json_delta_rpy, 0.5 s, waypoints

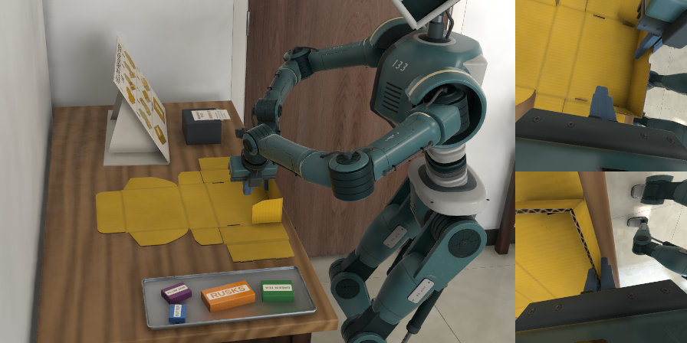R 407 -56 33, -4 21 -98, -99 -17 0, 3. L 472 74 90, 8 -47 -88, -99 -16 0, 0. Base. Camera 576 1699 976, -7 -89 -46, -100 6 4

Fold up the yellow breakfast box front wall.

{"right": {"position": {"x": -0.7, "y": -0.4, "z": -5.0}, "rotation": {"roll": -0.1, "pitch": 0.3, "yaw": 0.3}, "grip": 0.00}, "left": {"position": {"x": 10.9, "y": 5.8, "z": 10.5}, "rotation": {"roll": 0.4, "pitch": 0.1, "yaw": 0.0}}, "base": {"forward": -0.1, "left": 0.0, "turn_left": 0.0}}
